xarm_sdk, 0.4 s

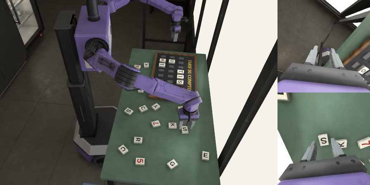R 529 -483 863, 0 0 -100, -100 3 0, 48. L 588 324 883, 0 0 -100, 20 -98 0, 41. Base. Camera 236 -1225 1896, 4 70 -72, 100 -5 1
right.set_servo_cartesian([528.8, -483.1, 862.5, -180.0, 0.2, -91.6])
right.set_gripper_position(437)
left.set_servo_cartesian([588.2, 323.9, 883.4, -179.8, -0.2, 11.3])
left.set_gripper_position(371)
base.move(0.0, 0.0, 0.0)

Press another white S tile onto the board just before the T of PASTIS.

right.set_servo_cartesian([528.7, -482.9, 836.8, -179.9, 0.2, -91.8])
left.set_servo_cartesian([588.1, 324.3, 883.0, -179.8, -0.2, 11.3])
